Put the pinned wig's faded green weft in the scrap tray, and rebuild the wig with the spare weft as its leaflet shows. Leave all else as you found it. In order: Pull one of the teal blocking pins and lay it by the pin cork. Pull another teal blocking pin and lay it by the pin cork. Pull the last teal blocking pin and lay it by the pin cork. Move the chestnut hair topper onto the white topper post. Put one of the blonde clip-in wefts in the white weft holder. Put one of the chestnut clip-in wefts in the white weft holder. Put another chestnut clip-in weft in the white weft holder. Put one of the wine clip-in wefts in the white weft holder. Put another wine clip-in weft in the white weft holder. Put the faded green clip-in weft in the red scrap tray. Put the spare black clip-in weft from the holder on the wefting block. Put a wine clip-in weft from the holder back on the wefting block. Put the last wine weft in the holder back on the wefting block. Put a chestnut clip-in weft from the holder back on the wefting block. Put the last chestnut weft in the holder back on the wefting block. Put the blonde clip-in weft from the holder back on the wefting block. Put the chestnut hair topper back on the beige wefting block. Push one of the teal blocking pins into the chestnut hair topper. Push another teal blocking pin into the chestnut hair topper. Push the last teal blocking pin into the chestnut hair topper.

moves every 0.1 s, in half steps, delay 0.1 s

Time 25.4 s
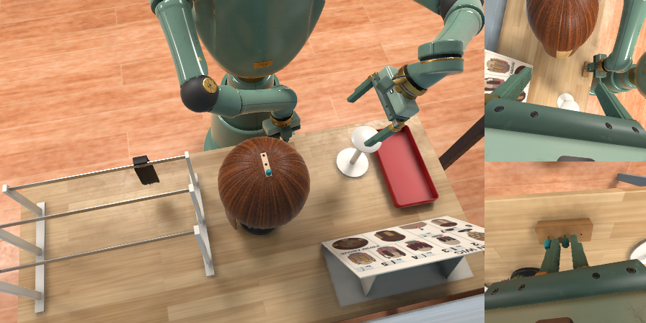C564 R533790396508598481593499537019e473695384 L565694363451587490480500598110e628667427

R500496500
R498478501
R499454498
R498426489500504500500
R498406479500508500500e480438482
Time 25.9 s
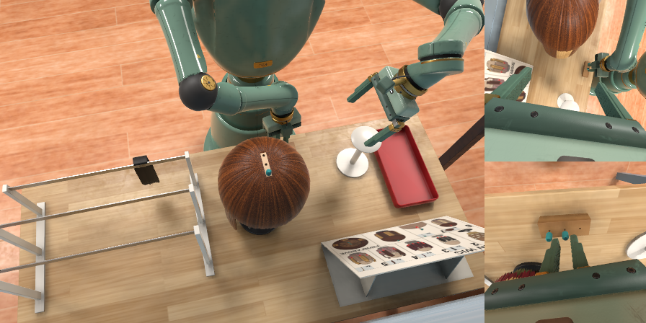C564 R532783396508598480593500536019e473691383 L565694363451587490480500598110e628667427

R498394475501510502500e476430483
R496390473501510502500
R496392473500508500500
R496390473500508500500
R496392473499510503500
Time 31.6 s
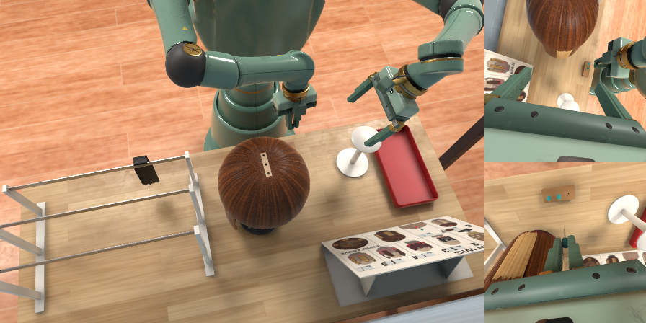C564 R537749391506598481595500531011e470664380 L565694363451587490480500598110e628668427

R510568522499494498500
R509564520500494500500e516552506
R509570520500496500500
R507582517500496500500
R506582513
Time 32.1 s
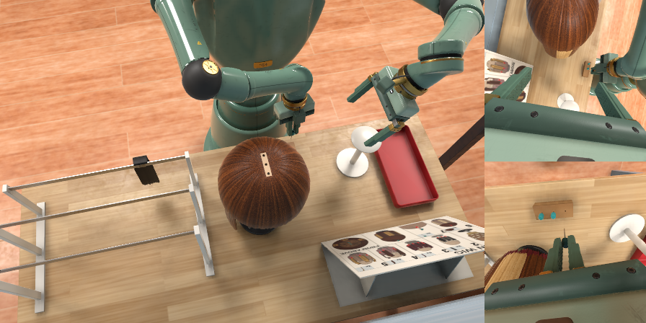C564 R539768396507598481594500535011e477679382 L565694363451587490480500598110e628667427

R503570508
R499546503
R498520501
hold
hold
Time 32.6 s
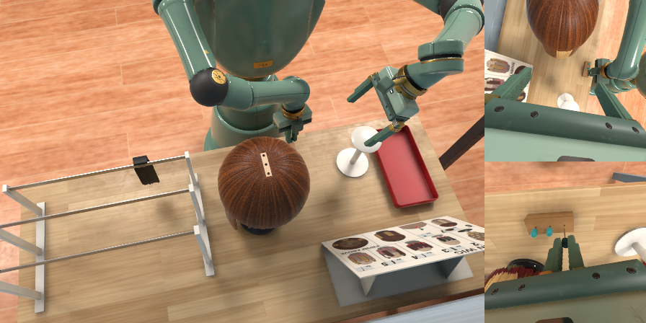C564 R540781398507598480593500536011e480689385 L565694363451587490480500598110e628667427

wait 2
R499504503
R501508504
R501512502
R501512497
R502510499
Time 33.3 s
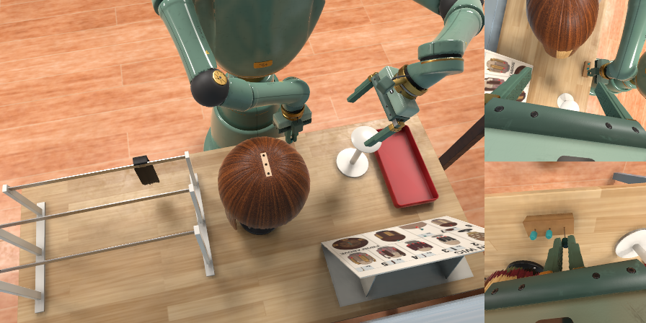C564 R540783398507598480593501536011e480690385 L565694363451587490480500598110e628667427

R501508502
R501504502499498498500
R500502500
hold
hold
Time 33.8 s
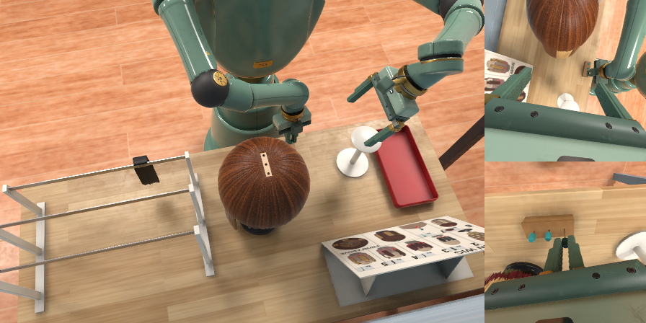C564 R540785398508598481593500537011e480692385 L565694363451587490480500598110e628667427

R500514500
R498528501
R498526501
R501514502
hold
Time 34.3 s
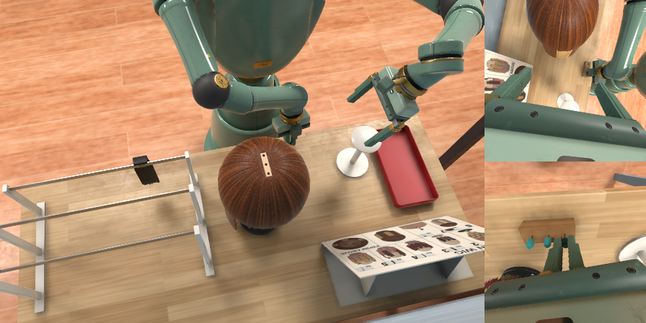C564 R540789398508598480593500537011e480695386 L565694363451587490480500598110e628667427

R500500500500500500514
R500500500500500500508
hold
hold
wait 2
R498496501
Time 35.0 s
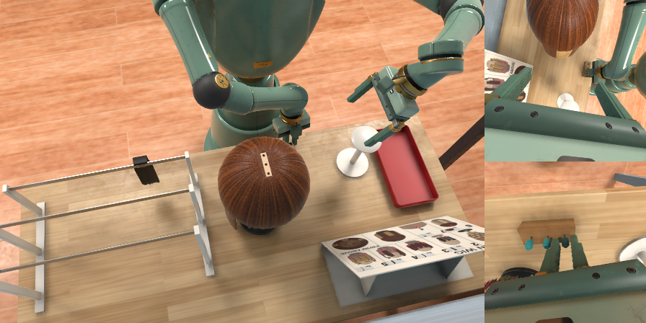C564 R540789398508598480593500537019e481695387 L565694363451587490480500598110e628667427

R498478501
R497454499502504499520 L497500499
R491430494507514495500 L482500491
R485414489511526495528 L463504482
R479406483514532493500e443454473 L440506466
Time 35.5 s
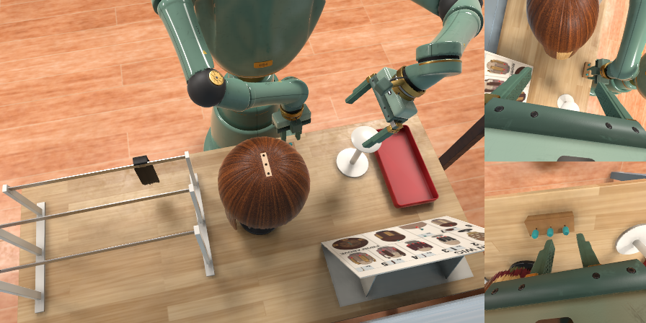C564 R539779397508598483595497531053e478689384 L563694361451587490480500598110e627667426

R479404483516534492520e438458477 L424510455
R479404483517536493500e439458481 L416510451
R480404485515536494519 L417510453
R478406486515534494500 L432508461
R476406483516534492513 L450506473
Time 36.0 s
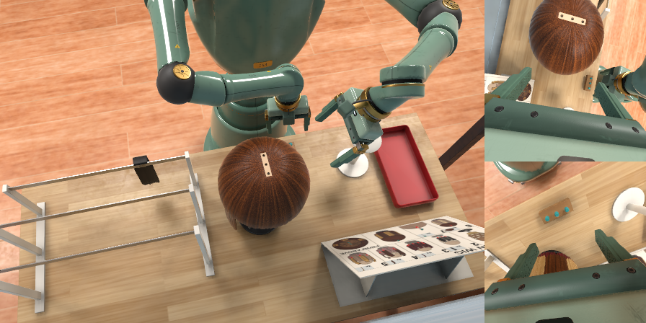C564 R534754393512599493599488499097e463677379 L543697350451587491480499598110e612667414

R470410481516534492500 L474502486
R465412478514534493500
R460418477515534494500
R453420474517536493500
R446422471516536492500
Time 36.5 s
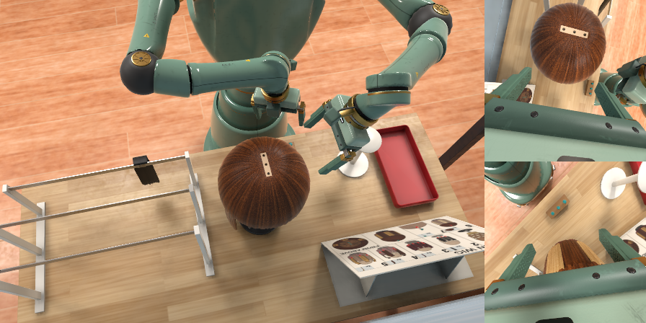C564 R525731387518598502593483468110e446668378 L539697347451587490480500598110e606668410

R444424471514534493500
R444424471515534494500
R443426469517534493500
R444428468516534492500
R445430465514534493500
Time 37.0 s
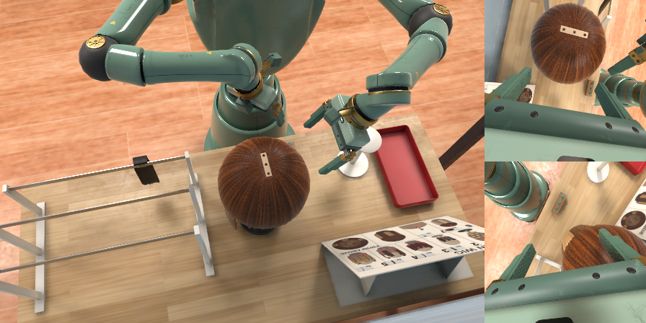C564 R510711380527596508577483439110e425662383 L539697347451587490480500598110e606668410

R450438459515534494500
R455448448515534494500
R462462437514534493500
R466474426514534493500
R473488417516534492500
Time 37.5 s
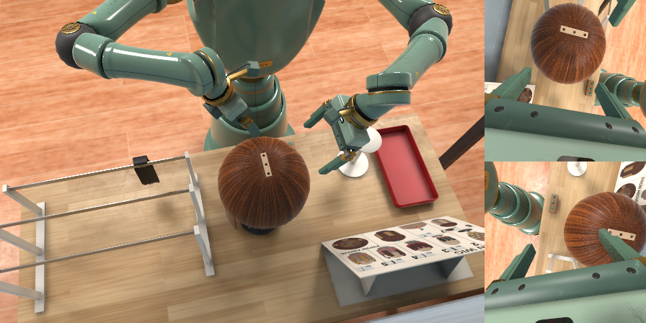C564 R498698366537592511554488417110e413660389 L539697347451587490480500598110e606668410

R478498411514534493500
R480502407514534493500
R479502408513532494500
R481502423511528495500
R489500445507520495500
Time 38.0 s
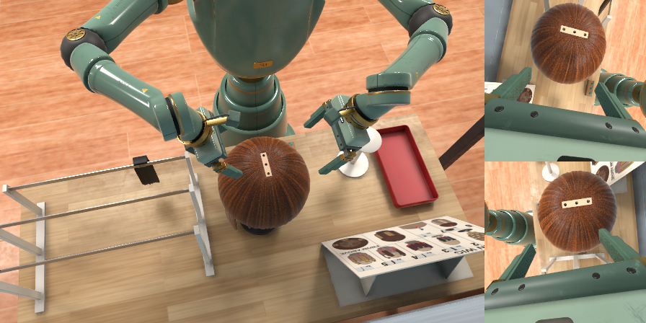C564 R492697343547588511527498404110e415662388 L539697347451587490480500598110e606668410

R494500470
hold
R501500502498502501500
R501500502
hold
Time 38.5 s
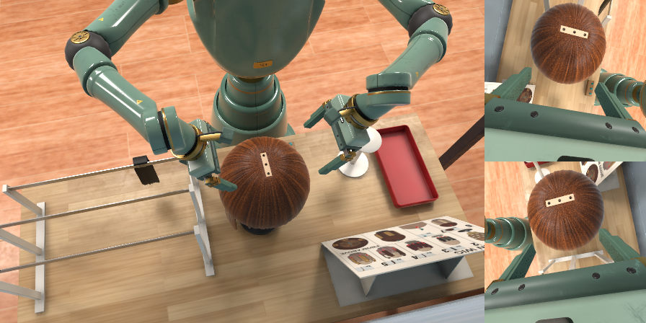C564 R491697338549587510519500402110e418663386 L539697347451587490480500598110e606668410

hold
R496518501 L502518503
R490538500 L505540504
R482564498 L511566505
R476578497 L513582508
R473588496 L516592509
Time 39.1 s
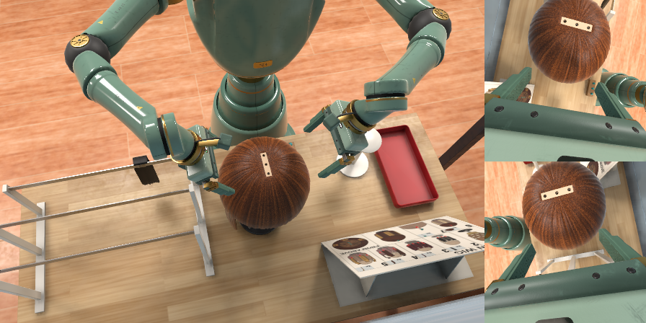C564 R489705337549587510520500402110e416666387 L540705348451587490480500598110e608672411

R474590498 L514592510
R477586499 L513588508
R480582499 L509584506
R491570501 L502572503
R504554502 L494554502
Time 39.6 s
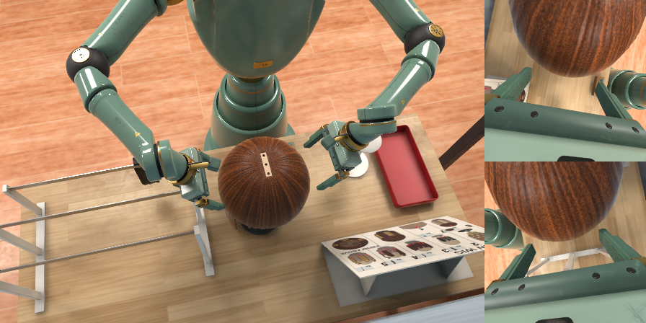C564 R483728336549587510520500402110e412677389 L543728350451586490480500598110e611686414

R512530504500500500500 L487530499e491508497
R518510505 L482510498
R518498505 L481498496
R518498505 L482498498
hold
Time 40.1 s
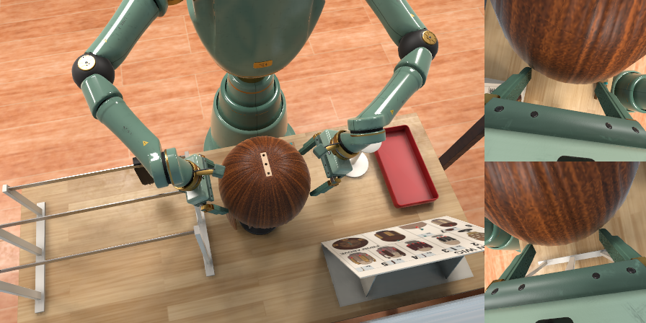C564 R485735337549587510519500402110e414681388 L540736349451587490480500598110e609690414

R513498505 L487498502
hold
L487498502499502503500
hold
R513496505 L487496502
R513484505 L487484502
R513470505 L487468502
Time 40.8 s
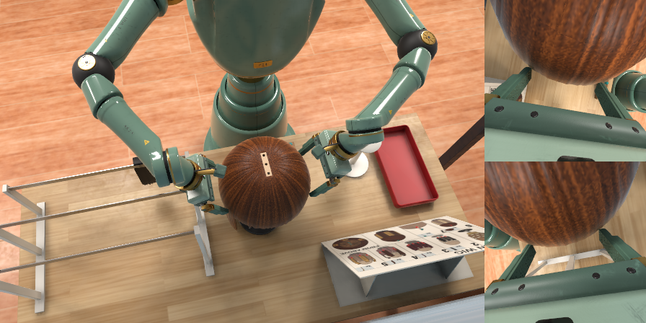C564 R485735337548587509519500402110e414680388 L540736349452587490480500598110e608689413

R512452507 L487450502
R512438507 L485438503
R512422504 L486420500
R512410504 L487408502
R514406507 L488406503
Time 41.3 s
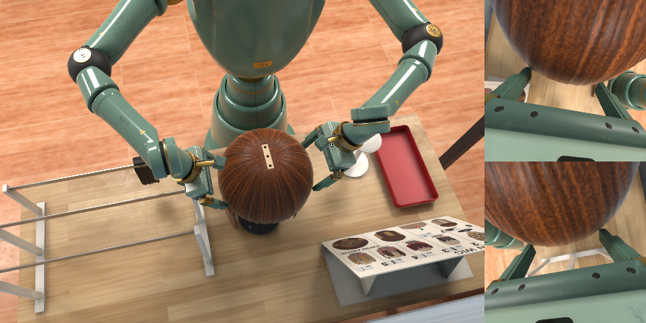C564 R485723336548587509519500402110e414675388 L540723349453588490480500598110e609682412

R518410509 L492408506
R530422516501500497500 L502420511
R543436524 L517434518499504506500
R558452535502502496500 L534454525499506506500
R571468544502504496500 L546468532501508504500
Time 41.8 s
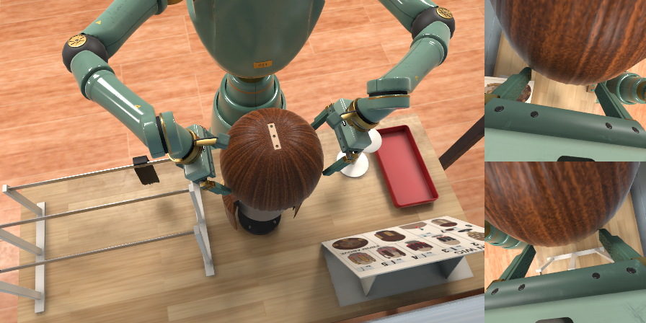C564 R489702339547588508518500402110e415665387 L543703350453587490480500598110e611671413

R583484550502504496500 L556484537501508504500
R589492553499504496500 L564492541501508504500
R594496557501506497500 L568498543501508504500
R595496558502506496500 L571498544501510504500
R594496557501506494500 L568498543499510503500
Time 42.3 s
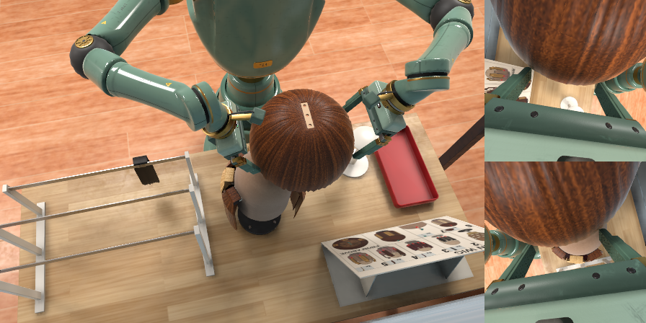C564 R507698350548588506513500401110e421664385 L562699359452587493485500599110e624671423

R592498556499506496500 L568498543499508503500
R592498556499506496500e558494482 L566498544501508504500
R594498557501506494500e564492483 L569498545501510504500
R596498556502506496500 L571498544501510504500
R592498553501506494500 L567500541499510503500e529496550
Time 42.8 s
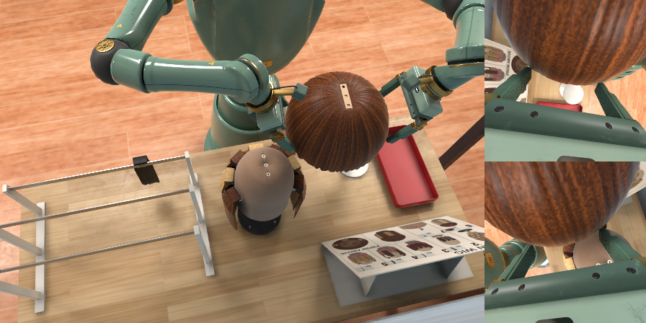C564 R528698364548588503507499400110e433663381 L584699369451587496491500600110e636672436

R588504551501506494500 L563506539499510503500
R583512550501506494500 L558514538499510503500
R575524543499506496500 L549526532501510504500
R569536540499508496500 L542538527501510504500
R560548534499508496500 L534550521501512504500
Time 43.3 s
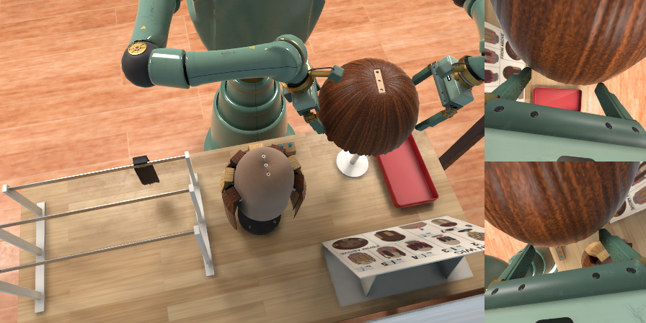C564 R548701376548588501501500400110e450662378 L603702378451587499497500600110e642672448

R553558532501508494500 L527562518499512503500
R545572527499508496500 L519574514499512503500
R537580523498510494500 L511582509499512503500
R534586521498510494500 L507588507499514503500
R532588522499510496500 L505592507501514504500
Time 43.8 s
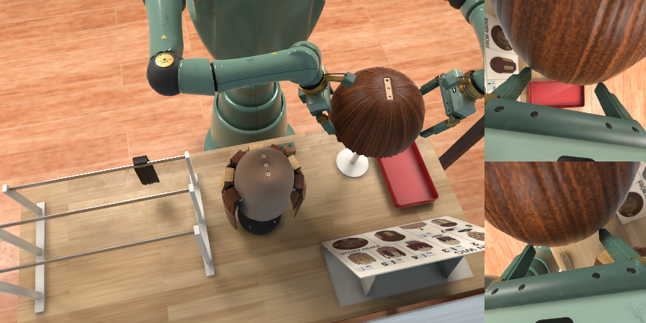C564 R558718384548588497494500400110e460671378 L614719381451587502505500600110e644679452

R532586519499510496500 L506592505501514504500
R532588519499510496500 L506594505499512503500
R531592517498508494500 L505596507499512503500
R530592516498508494500 L503596508499512503500
R526590514499506496500 L499594506499510503500
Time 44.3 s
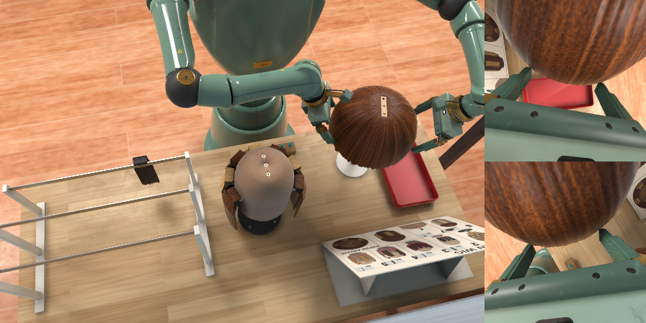C564 R564743389548588493485500401110e467685380 L619743382451587506513500599110e641689451

R523588509499506496500 L496596505499510503500
R518586505 L492592503e479538480
R513586501 L488592503
R512582499 L485586503
R511574498 L485580503
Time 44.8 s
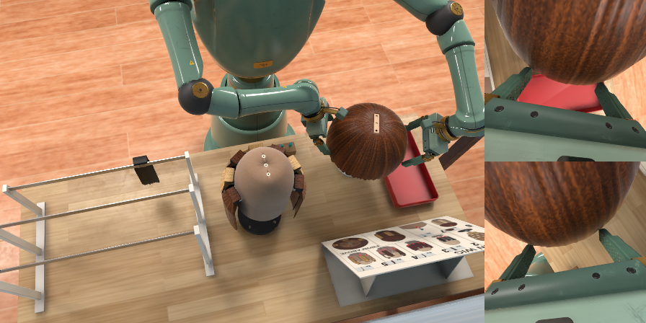C564 R567766391548588492482501402110e471700385 L621767382451587508517500599110e637699447

R511556498 L485562503
R511538498 L484544501
R511526498 L485532503
R511520498 L485526503
R511510498
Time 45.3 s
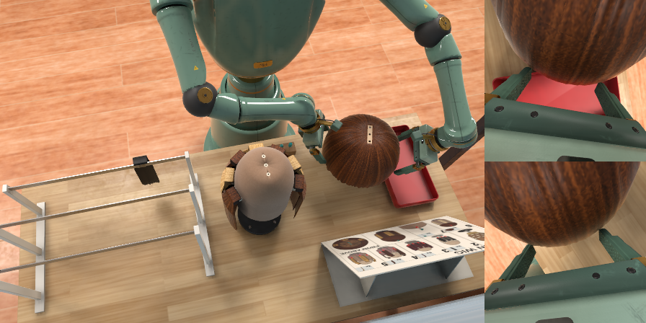C564 R567781392547588492482501402110e473709390 L621781383452587508517500599110e631706443

L486506500
hold
hold
R500496500 L496500501
R489492502 L506496498
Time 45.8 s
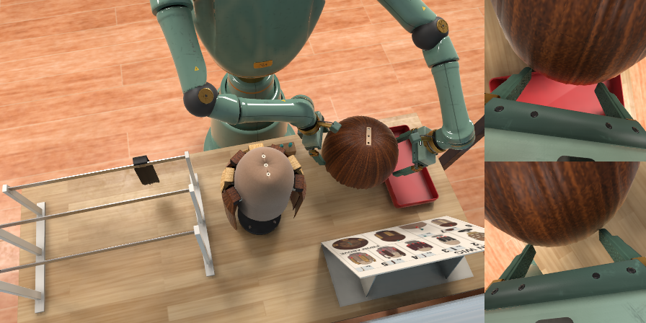C564 R567783392548588491482500402110e473710390 L621783382452587508517500599110e630707443

R481478504 L518480498
R475458505499504498479 L522458497
R474428508501514502500 L510434500
R475406512502528503460 L492418503
R477394516503536505478 L485412503e535454527
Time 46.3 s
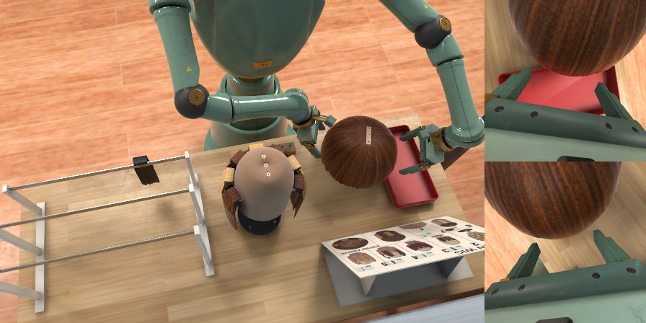C564 R562774393549587489477500403089e467706387 L624775382451587509518500598110e632704443

R476392514503538505480 L483410504
R474394508503536505500 L483410504
R470398499503536505500 L483412504
R465402485503538505500 L485426503
R461404468503538505500 L489446502
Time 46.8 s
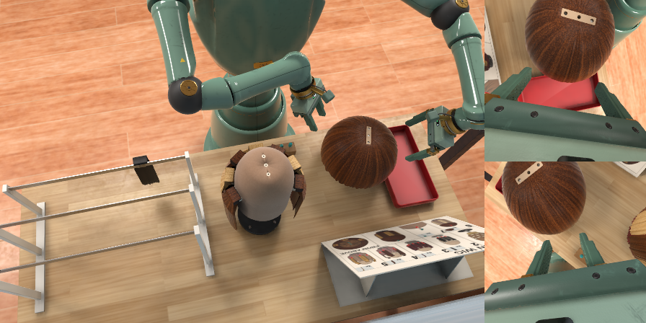C564 R556747395541589477448502415048e466692381 L620753383451587509518500598110e640693449

R458408456503538505500 L493472500
R452414451503538505500
R440430451503538505500 L498498501
R428446455503538505500
R407464457505540507500
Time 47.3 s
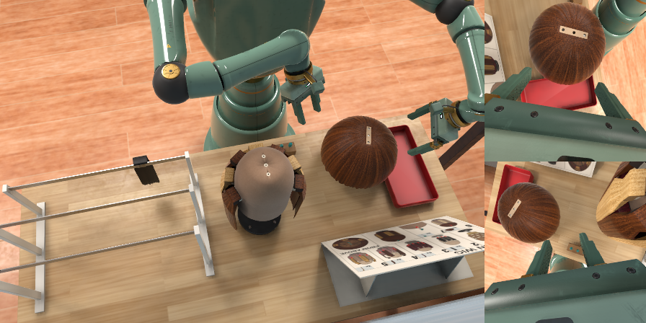C564 R544725385529590469423503437048e460676378 L619746383451586509519500598110e641690450

R394480458505542507500
R388488460503540505500
R394488461503538505500
R404492462503534505500
R425502464503528505500
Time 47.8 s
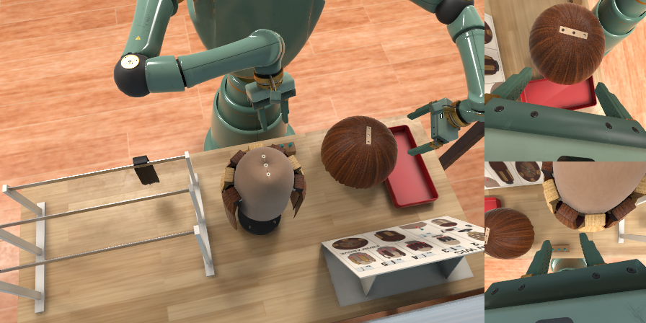C564 R518719374514592464406502467048e440670379 L619746383451586509519500598110e641690450

R458520470502518503500
R487534477
R499528488
hold
hold
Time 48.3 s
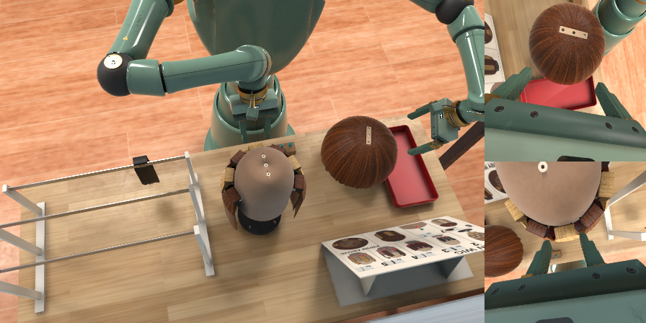C564 R508723367508593465402500480048e432673380 L619746383451586509519500598110e641690450

hold
R500500500
hold
R499510496
R501528487
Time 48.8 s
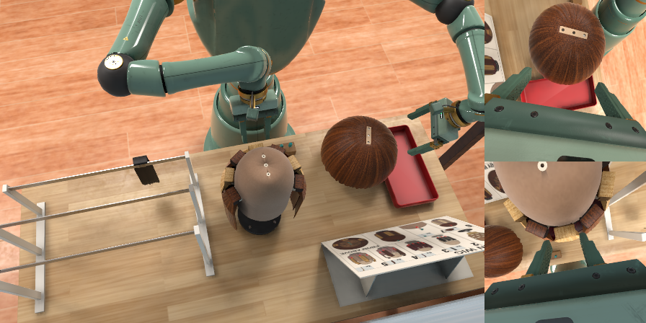C564 R508724367507593464402500480048e432673380 L619746383451586509519500598110e641690450

R500536483
R501530487
R501518494
hold
R500500500
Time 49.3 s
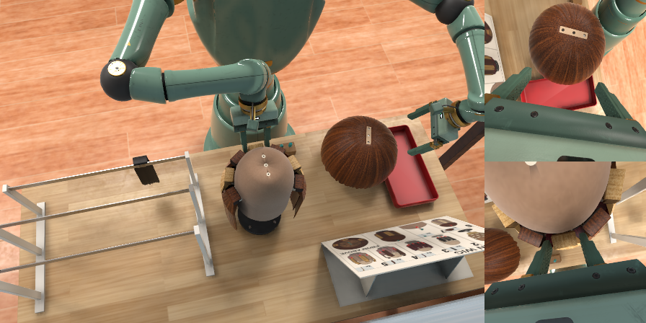C564 R508731364507593464402500480048e432677380 L619746383451586509519500598110e641690450

hold
R500498500500500500460
R498498501500500500460
R498500501500500500463
hold
R501488502
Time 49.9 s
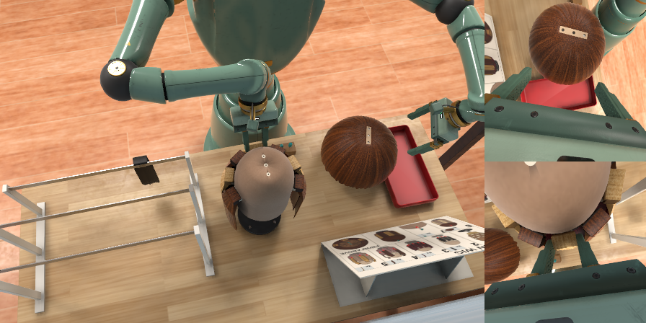C564 R508731364507593464402500480037e432677380 L619746383451586509519500598110e641690450

R501470502504500502500
R496466519
R489482551503500501500
R464496554
R428500522
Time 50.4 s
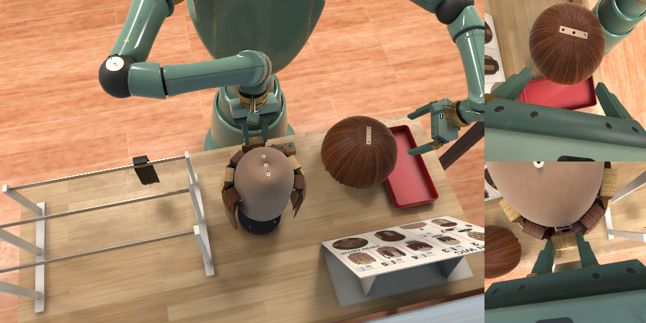C564 R508726369507594466402500480037e432674380 L619746383451586509519500598110e641690450

R402500484
R394500458
R398500446
R403500440
R406500436
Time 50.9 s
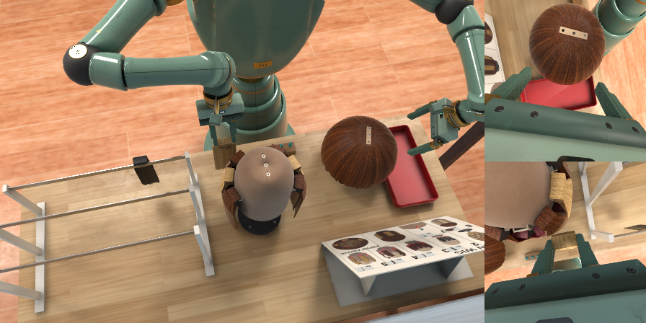C564 R485726365507594467402500480037e409674390 L619746383451586509519500598110e641690450

R406500433
R406500436
R405500442
R401500454
R396498464
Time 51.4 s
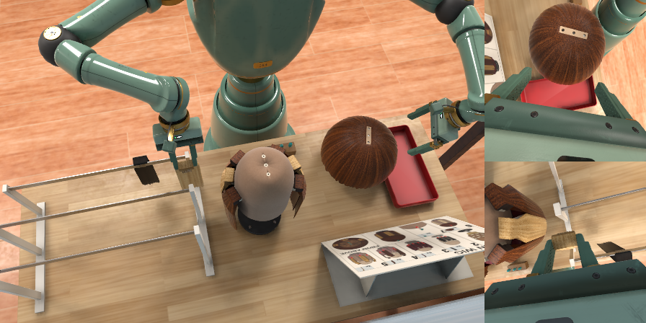C564 R460726349507594467402500480037e394674403 L619746383451586509519500598110e641690450

R393498471
R390498473
R390500473
R393500474
R390498473
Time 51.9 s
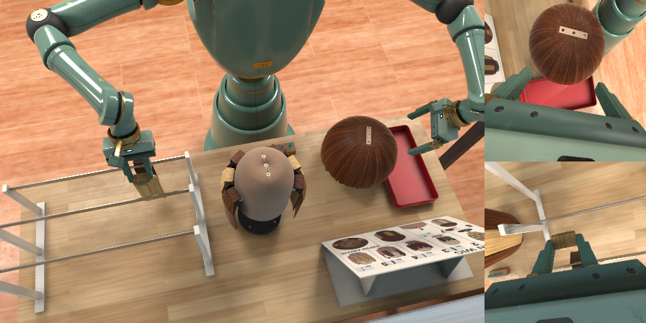C564 R432726341507594466402500480037e384674417 L619746383451586509519500598110e641690450

R390498473500500500500
R390500473
R390500473
R390498471e501494497
R388498467e506490484
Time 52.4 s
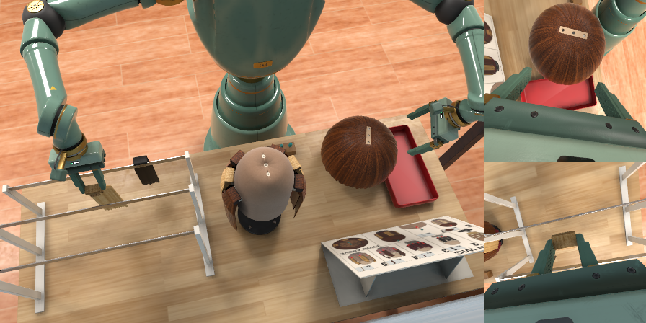C564 R404726334507594467402501480037e381674422 L619746383451586509519500598110e641690450

R403500467e512494475
R431500470e515502473
R461500478
R486500490
hold
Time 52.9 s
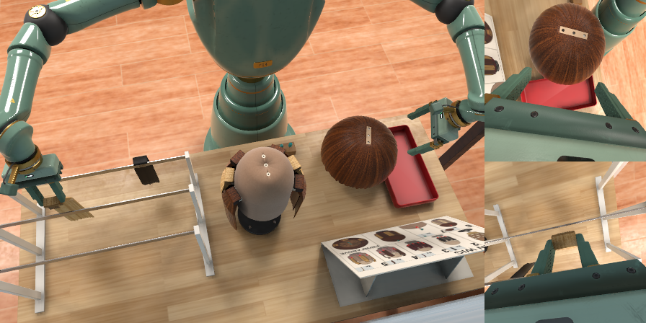C564 R382726326507594467402501480037e384673417 L619746383451587509519500598110e641690450

hold
hold
hold
R502500489
R504504481
R505510482
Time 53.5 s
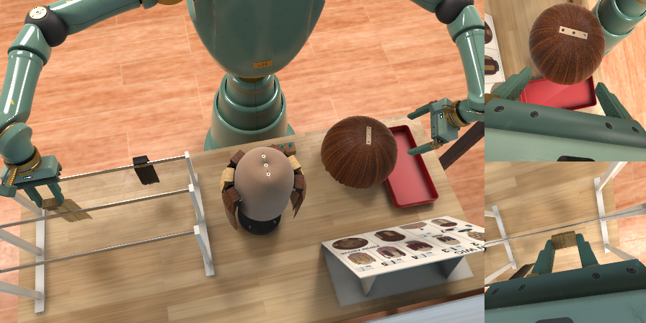C564 R382726325507594466402500480037e385674416 L619746383451586509519500598110e641690450

R502510492
R499508496
R501504494
R502504496
R502506499
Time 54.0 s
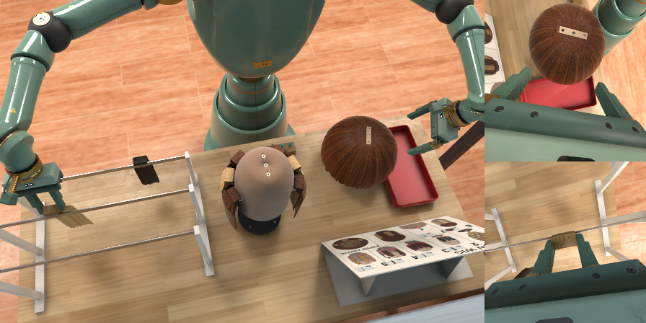C564 R382729322507594467402500480037e387674412 L619746383451586509519500598110e641690450

hold
hold
R500500500
hold
R500502500
R500508500
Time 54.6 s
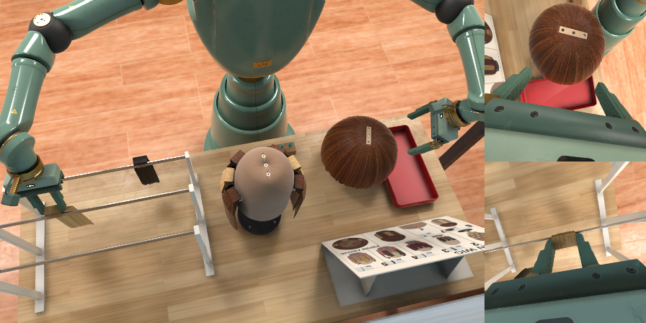C564 R382730322507594467402500480037e387675412 L619746383451586509519500598110e641690450

R500514500
R501512502
R501506502500500500514
R498502501500500500511
R498502501
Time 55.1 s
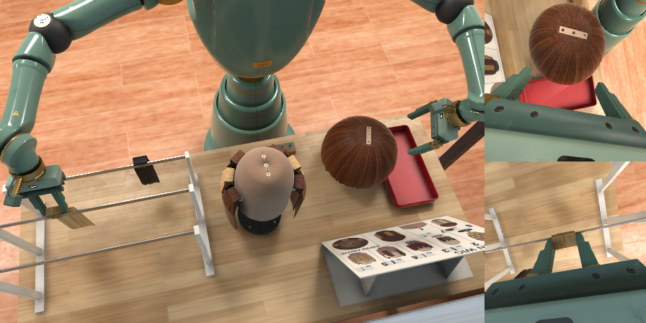C564 R383732322507594466402500480049e387675413 L619746383451586509519500598110e641690450

hold
R498496501
R497474509
R502450521
R540456533500506500500
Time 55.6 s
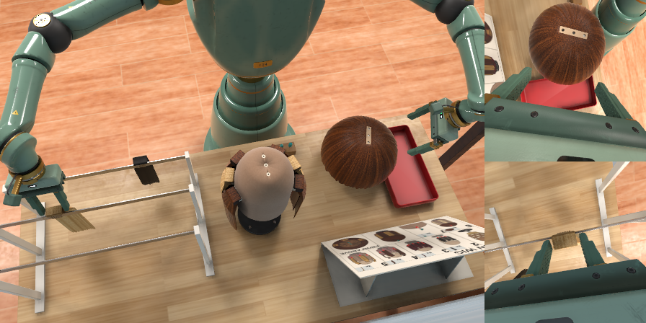C564 R382730323507594466402500480048e386675414 L619746383451586509519500598110e641690450

R581478541500510500500
R605492544500512500500
R610494544500514500500
R608496545502514499500
R608496545502514499500
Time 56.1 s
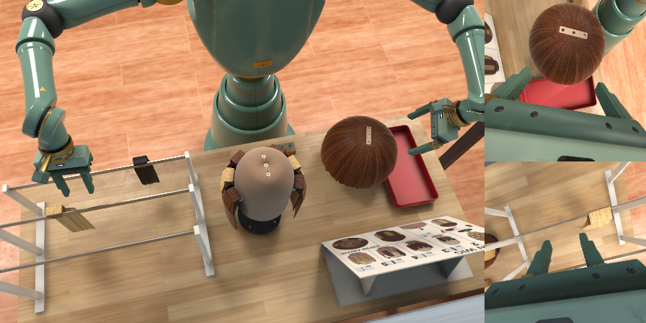C564 R402724333503594465401499489048e382673422 L619746383451586509519500598110e641690450

R610496544500514500500
R610494544500512500500
R608494545502512499500
R606496546502514499500e522496461
R608496545500514500500e529492451
